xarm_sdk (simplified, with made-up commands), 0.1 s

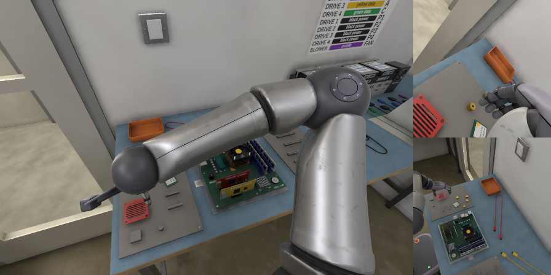R 420 -43 84, 1 1 -100, 98 -19 1, 69, tips 13 -2 105, 18 80 105, 3 80 105, -10 80 102. Base. Head -30 42. Camera 123 -43 477, 64 -37 -67, -50 -87 0
arm.set_servo_cartesian([420.4, -43.4, 83.9, 179.7, -0.9, 79.0])
arm.set_gripper_position(730)
arm.move_thumb(12.6, -1.7, 104.9)
arm.move_index(17.7, 79.7, 105.2)
arm.move_middle(3.4, 80.5, 104.8)
arm.move_ring(-10.4, 80.5, 101.9)
base.move(0.0, 0.0, 0.0)
head.move(-30.1, 42.0)

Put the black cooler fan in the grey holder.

arm.set_servo_cartesian([421.5, -107.1, 85.3, 179.4, -1.9, 79.6])
arm.set_gripper_position(732)
arm.move_thumb(12.7, -1.6, 104.9)
arm.move_index(17.7, 80.5, 105.8)
arm.move_middle(3.4, 80.5, 104.7)
arm.move_ring(-10.3, 80.4, 101.7)
base.move(-0.1, -0.1, 0.0)
head.move(-30.2, 42.0)
